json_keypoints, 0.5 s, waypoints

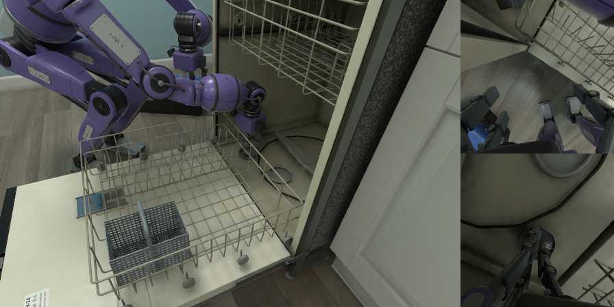R 649 100 188, 0 0 -100, -45 -89 -1, 5. L 401 97 384, 0 0 -100, 0 -100 0, 128. Camera 847 -764 855, -24 75 -62, 94 33 4
{"right": {"points": [648.8, 99.6, 308.2, 654.9, 111.4, 188.3, 643.7, 88.9, 188.2]}, "left": {"points": [401.3, 96.8, 504.2, 401.4, 22.8, 384.2, 401.2, 170.8, 384.2]}}

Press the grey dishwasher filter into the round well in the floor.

{"right": {"points": [649.1, 99.0, 330.6, 653.9, 108.2, 210.6, 645.0, 90.3, 210.5]}, "left": {"points": [401.5, 97.0, 504.1, 401.5, 23.0, 384.1, 401.3, 171.0, 384.1]}}
